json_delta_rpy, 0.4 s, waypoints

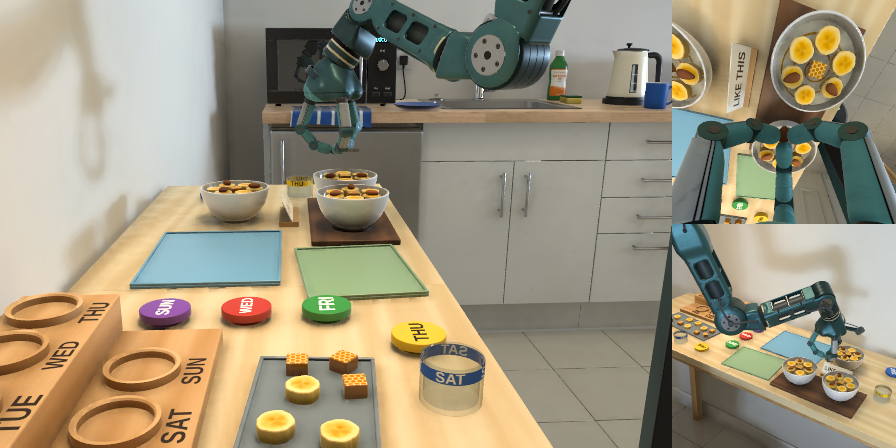R 449 -228 940, -3 2 -100, -100 -1 3, 9, tips 0 -14 136, 12 7 136, -10 6 136. Base. Camera 248 832 1109, 18 -95 -26, -98 -18 0

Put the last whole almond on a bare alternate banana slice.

{"arm": {"position": {"x": 1.3, "y": -94.2, "z": -16.4}, "rotation": {"roll": 0.1, "pitch": 0.5, "yaw": -3.2}, "grip": 0.00, "thumb": {"thumb_x": 0.0, "thumb_y": 4.6, "thumb_z": -2.8}, "index": {"index_x": -4.0, "index_y": -4.0, "index_z": -3.0}, "middle": {"middle_x": 2.0, "middle_y": -2.0, "middle_z": -1.0}}}
